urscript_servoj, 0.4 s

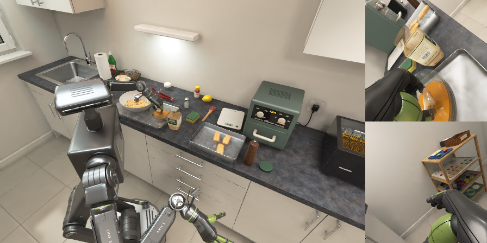R joints 10 61 -20 128 -7 -90 152, 486 -420 111, 90 -4 -43, -4 -100 0, 96, tips 15 -12 123, 21 106 124, 4 106 126, -13 107 121, -27 101 104. L joints 92 114 -98 119 99 -48 -39, 325 466 64, 14 16 -98, -81 59 -2, 13, tips 15 -28 124, 15 -67 125, 6 -44 66, -10 -42 59, -22 -41 53. Torso joints 439. Base. Camera 241 -697 911, 17 76 -63, 98 -21 1
servoj([0.1719, 1.0569, -0.3406, 2.2418, -0.1275, -1.5684, 2.6462]) # right
rq_move(0) # right
set_thumb([0.015, -0.012, 0.123]) # right
set_index([0.021, 0.106, 0.124]) # right
set_middle([0.004, 0.106, 0.126]) # right
set_ring([-0.013, 0.107, 0.121]) # right
set_little([-0.027, 0.101, 0.104]) # right
servoj([1.6123, 1.9867, -1.7031, 2.0851, 1.7288, -0.8351, -0.6859]) # left
rq_move(222) # left
set_thumb([0.015, -0.028, 0.124]) # left
set_index([0.015, -0.067, 0.125]) # left
set_middle([0.006, -0.044, 0.066]) # left
set_ring([-0.010, -0.042, 0.059]) # left
set_little([-0.022, -0.041, 0.053]) # left
set_torso([0.439])
set_base([0.000, 0.000, 0.0000])

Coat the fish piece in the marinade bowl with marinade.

servoj([0.1706, 1.0558, -0.3420, 2.2401, -0.1300, -1.5666, 2.6476]) # right
set_thumb([0.015, -0.013, 0.123]) # right
set_middle([0.004, 0.106, 0.125]) # right
set_ring([-0.013, 0.106, 0.122]) # right
set_little([-0.028, 0.104, 0.102]) # right
servoj([1.6452, 1.8789, -1.6030, 1.8612, 1.9284, -1.0475, -0.7631]) # left
rq_move(255) # left
set_thumb([0.015, -0.031, 0.124]) # left
set_index([0.016, -0.062, 0.124]) # left
set_middle([0.006, -0.044, 0.069]) # left
set_ring([-0.010, -0.042, 0.061]) # left
set_little([-0.021, -0.040, 0.055]) # left
set_base([0.000, 0.000, -0.0001])
